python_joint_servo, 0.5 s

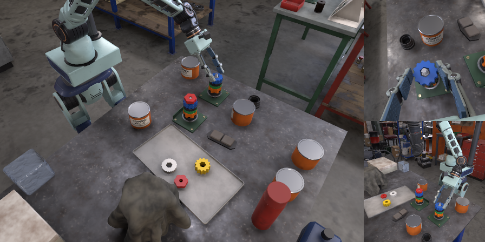R joints -7 40 49 108 -92 48 -75, 541 350 132, 63 8 -77, 12 -99 0, 56. Torso joints 435. Base. Camera 1063 -385 851, -46 46 -76, 71 70 -1
arm.servo_j([-0.117, 0.701, 0.862, 1.888, -1.611, 0.841, -1.306])
arm.gripper.move(0.056)
torso.move(0.435)
base.move(0.000, 0.000, 0.000)

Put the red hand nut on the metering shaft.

arm.servo_j([-0.111, 0.677, 0.874, 1.907, -1.595, 0.842, -1.305])
arm.gripper.move(0.072)
